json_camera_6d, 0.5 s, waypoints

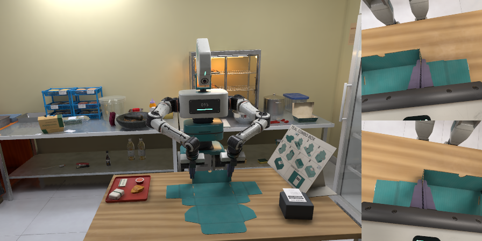R 66 320 1465, 2 77 64, 100 -4 1, 1. L 282 310 1470, 2 77 64, 100 -4 2, 1. Base. Camera 768, -3 -96 -27
{"right": {"position": [0.066, 0.320, 1.465], "rotation": [-0.037, -0.638, 0.769, 0.999, -0.041, 0.013], "gripper": 0.001}, "left": {"position": [0.282, 0.310, 1.470], "rotation": [-0.041, -0.641, 0.766, 0.999, -0.040, 0.020], "gripper": 0.001}, "base": [0.000, 0.000, 0.000]}

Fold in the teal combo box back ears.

{"right": {"position": [0.066, 0.320, 1.463], "rotation": [-0.034, -0.643, 0.765, 0.999, -0.039, 0.013], "gripper": 0.018}, "left": {"position": [0.283, 0.311, 1.467], "rotation": [-0.042, -0.640, 0.767, 0.999, -0.044, 0.017], "gripper": 0.018}, "base": [0.000, 0.000, 0.000]}
